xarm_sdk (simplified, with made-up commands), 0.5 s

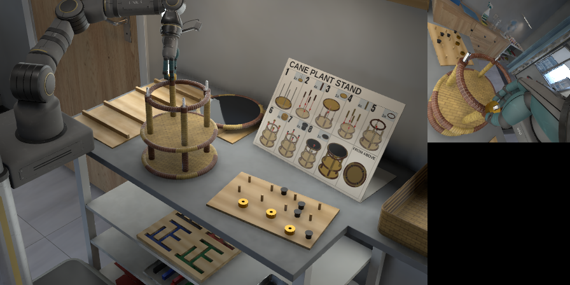R 413 -196 251, 0 0 -100, -85 -53 0, 22, tips 14 19 105, 18 54 105, 3 54 105. Base. Camera -664 -1351 1005, 62 57 -53, 68 -74 1
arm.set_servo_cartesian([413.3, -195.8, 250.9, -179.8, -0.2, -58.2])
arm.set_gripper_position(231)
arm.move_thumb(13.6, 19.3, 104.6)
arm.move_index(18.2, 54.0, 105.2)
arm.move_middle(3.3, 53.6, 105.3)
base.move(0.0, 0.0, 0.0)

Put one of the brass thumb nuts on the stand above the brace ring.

arm.set_servo_cartesian([412.8, -194.9, 249.8, -179.9, 0.3, -71.0])
arm.set_gripper_position(77)
arm.move_thumb(12.7, 25.1, 103.7)
arm.move_index(17.4, 48.7, 104.1)
arm.move_middle(3.5, 52.8, 104.6)
